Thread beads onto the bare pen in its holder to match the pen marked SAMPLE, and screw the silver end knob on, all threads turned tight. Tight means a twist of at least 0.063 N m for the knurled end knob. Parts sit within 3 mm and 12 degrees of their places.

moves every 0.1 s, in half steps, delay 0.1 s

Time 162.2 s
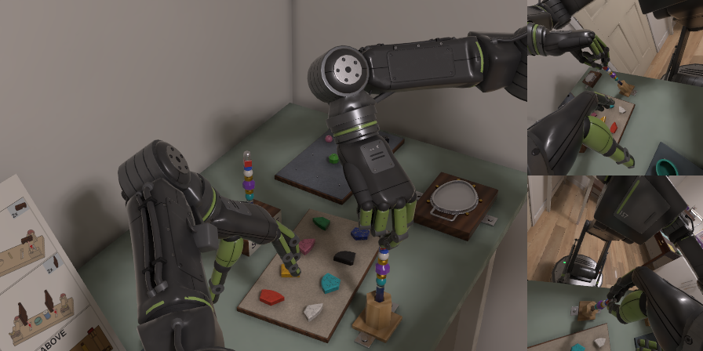C535 R538656435500600501539501408003t515537624i524554625m506556625r490540562l479540555e594613473 L494663423501600500410501456096t515512623i521394624m504394625r487393622l472396602e489630346

R503496501500602500500r500500497l500500498
R503498501498602501500t501506498i499497499m499496498l500501498e587484528
R502498499498602501500r500501497l500501498
R503498498500600500500e575464509
R503498498500596500500t501507498i499496498l500501499e563448498
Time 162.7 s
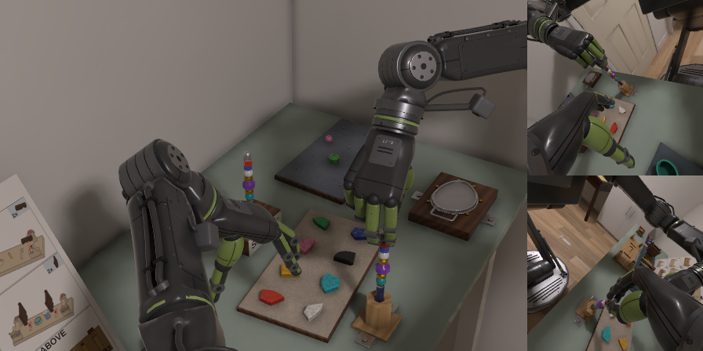C535 R538656435501600501440502420003t515537624i524554625m506556625r490541557l478540552e621607481 L494663423501600500410501456096t515512623i521394624m504394625r487393622l472396602e489630346

R502498499498588501500t501508498r500501499l500501499
R502498499498580501500m500496498e531438482
R503498498500576500500t501509497i499495498r500501499l500501499
R503498498502574499500r499501499
R503498498502574499500m500495498e486460478
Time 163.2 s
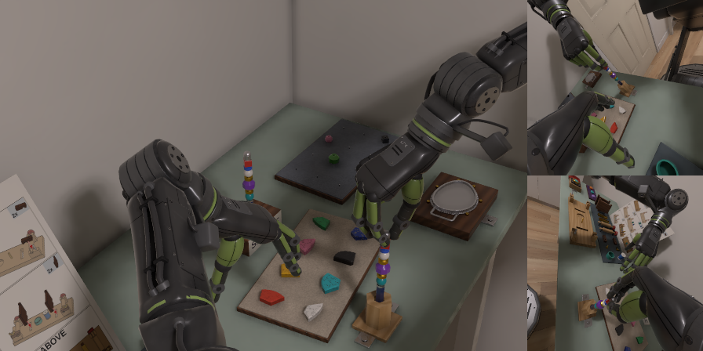C535 R539656435501600500403501476002t515538624i524554625m506556625r490542556l478542551e628593478 L494663423501600500410501456096t515512623i521394624m504394625r487393622l472396602e490630346

R502498499500578500500t501508498r499501499e472474482
R502498499500584500500
R502500499500590500500
R502500499502598499500
R502498499502602499500t501506498i498495499m500497498r500501500e416454435
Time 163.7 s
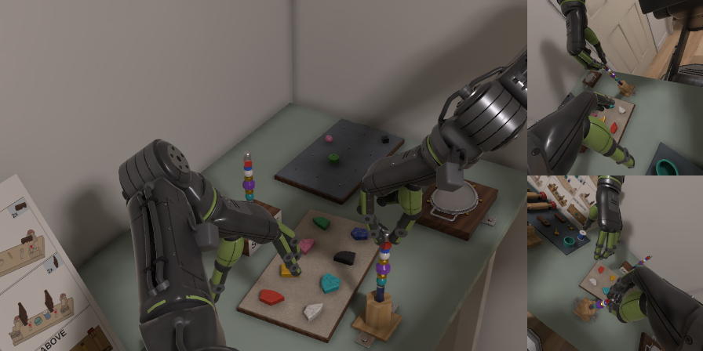C535 R539656435500600499414501551002t515538624i524555625m506555625r489543556l478542551e619583471 L494663423501600500410501456096t515512623i521394624m504394625r487393622l472396602e490630346

R502500499499602498500i498496499
R503500501499602498500t501505498m500498499e419474433
R503500501502602499500i499496499r500500501l501500501
R503498501502602499500t500505499l501499501
R502500499499602498500t501506498
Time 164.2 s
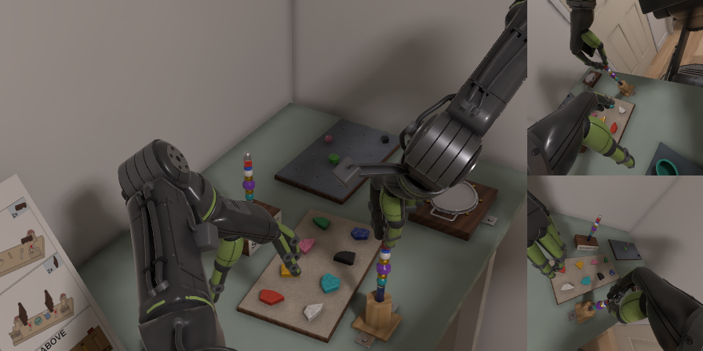C535 R538656435500600499492501600003t515537624i524554626m506555625r490543556l478542551e597574454 L494663423501600500410501456096t515512623i521394624m504394625r487393622l472396602e490630346

R502500499499596498500e450512463
R502498499500578500500t501506498i499497499m500498499
R502498499500556500500t501505499
R504500500500528500500r500500501l500500501
hold
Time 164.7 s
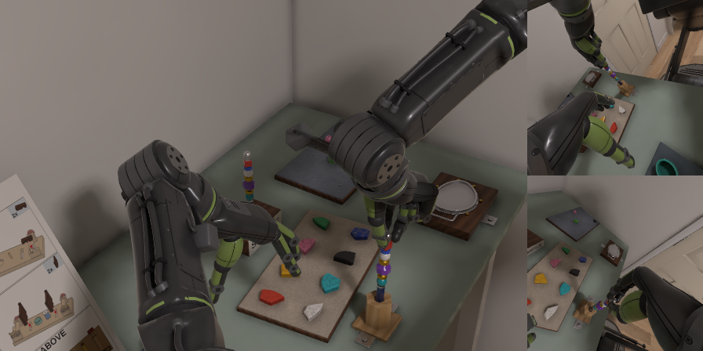C535 R538656435499600499560501580003t515536624i524554626m506555625r490543557l478541552e586577446 L494663423501600500410501456096t515512623i521394624m504394625r487393622l472396602e490630346

R503498501
Rt501504499i500498499m500499500r500499500
R503498501500498500500t501503499i500499499
R503500501500496500500t500501500i500499500m500499500r500500499
R503500501500484500500t500498500i500502500m500502500r500501500
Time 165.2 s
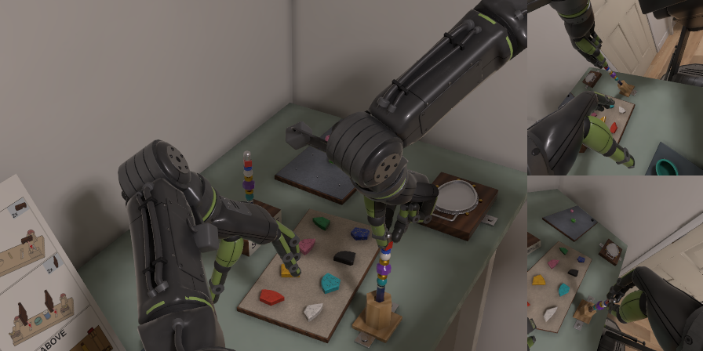C535 R538656435499600500560501580004t515536624i524554625m506556625r490542558l478541552e585577446 L494663423501600500410501456096t515512623i521394624m504394625r487393622l472396602e490630346

R503498501500460500500t500496500i500504500m500504500
R503498501500434500500t500492500i500511500m500508500r500500501l500500501
R504498500498412501500m500507500r500500502l500500502e543486530
R504498500499396503500t500497500i500506500r500497504l501498505
R503498501499390503500r500498504
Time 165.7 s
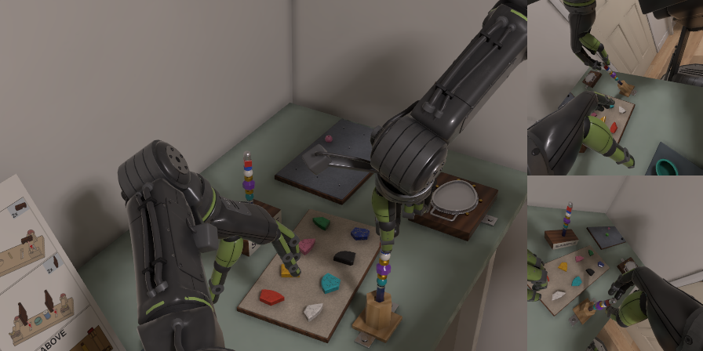C535 R538656435500600499507501600020t515529624i524564626m506563625r490542559l478541554e591575449 L494663423501600500410501456096t515512623i521394624m504394625r487393622l472396602e490630346

R504498502501390502500r500499503l500500503e576510563
R503498501501392502500r500500502l500500502
R502498499498392501500r500500502l500500502e589536569
R502498499498394501500r500500502
R501496502499398503500r500500502
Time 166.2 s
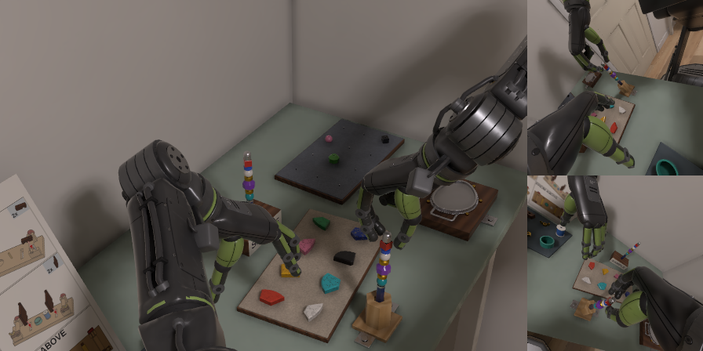C535 R539656435501600500413501549020t515529624i524564625m506564625r490541564l478539559e617582469 L494663423501600500410501456096t515512623i521394624m504394625r487393622l472396602e490630346

R501496502499410503500r500500502e563548543
R500498500498420501500
R499498498498424501500
R500496500499426503500e514562529
R501496502501426502500e499582532
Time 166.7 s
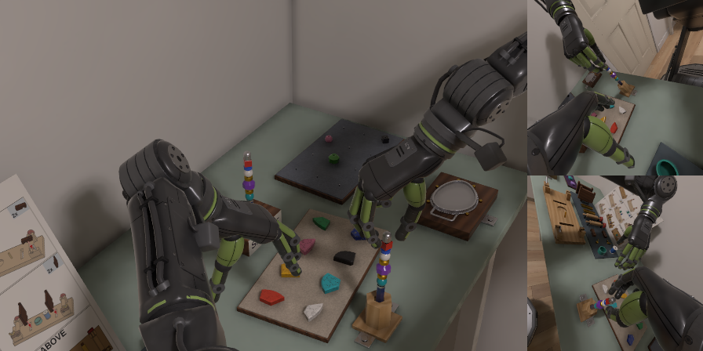C535 R539656435501600500402501481020t515529624i524564625m506564625r490540566l478539559e627592477 L494663423501600500410501456096t515512623i521394624m504394625r487393622l472396602e490630346

R501498502500424500500e481596529
R500500500500414500500e461602520
R500500500501406502500e443590508
R500500500501398502500
R499498498501392502500
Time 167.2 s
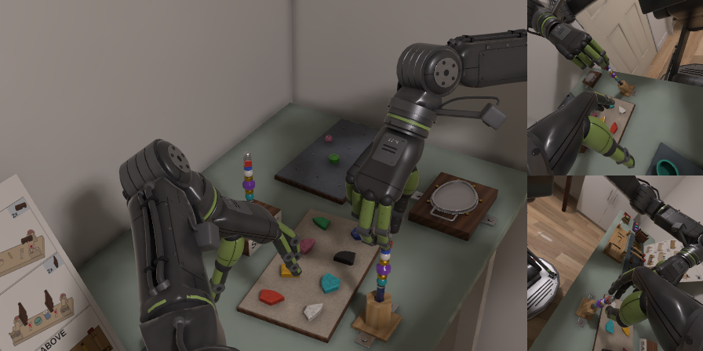C535 R538656436501600501445501417020t515529624i524564625m506564625r490540566l478539559e621616483 L494663423501600500410501456096t515512623i521394624m504394625r487393622l472396602e490630346

R500498496500388500500e402514470
R500498496502388499500e404494462
R501498497503390501500
R501498497503392501500e414484451
R501500497503408501500e433468455
